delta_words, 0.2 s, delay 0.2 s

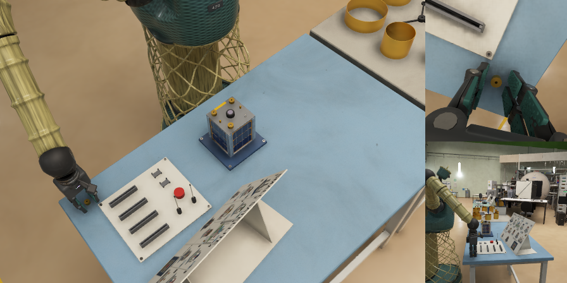R -482 1152 604, 0 100 1, -69 1 -73, 34. Base. Camera 2056, -7 82 57, 100 8 0

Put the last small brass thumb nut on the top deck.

R right 4 up 3 away 2 close 34 B500500500
